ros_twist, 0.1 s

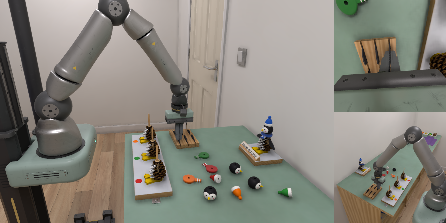R 498 67 42, 0 0 -100, -100 -4 0, 2. Base. Camera 303 -783 485, 16 92 -35, 99 -17 0

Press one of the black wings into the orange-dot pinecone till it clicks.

twist: {linear: {x: -0.053, y: -0.005, z: 0.144}, angular: {x: 0.00, y: 0.00, z: 0.00}}
gripper: {position: 0.004}
cmd_vel: {linear: {x: 0.000, y: 0.000}, angular: {z: 0.00}}
